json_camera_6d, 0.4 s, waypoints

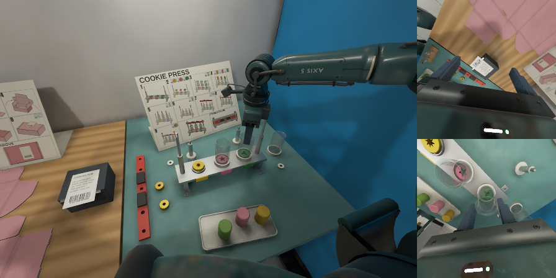R 128 -13 552, 0 75 66, 25 -64 72, 47. L -452 39 281, 0 75 66, -74 -44 51, 110. Base. Head -19 41. Camera 511, 0 -75 -66
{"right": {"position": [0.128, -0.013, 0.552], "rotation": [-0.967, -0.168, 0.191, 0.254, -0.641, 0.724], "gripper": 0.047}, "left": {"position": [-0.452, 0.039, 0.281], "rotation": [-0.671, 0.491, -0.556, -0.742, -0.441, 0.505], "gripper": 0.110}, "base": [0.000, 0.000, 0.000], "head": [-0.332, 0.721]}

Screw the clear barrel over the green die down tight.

{"right": {"position": [0.128, -0.013, 0.552], "rotation": [-0.966, -0.171, 0.194, 0.259, -0.641, 0.723], "gripper": 0.057}, "left": {"position": [-0.452, 0.039, 0.281], "rotation": [-0.671, 0.491, -0.556, -0.742, -0.441, 0.505], "gripper": 0.110}, "base": [0.000, 0.000, 0.000], "head": [-0.334, 0.721]}
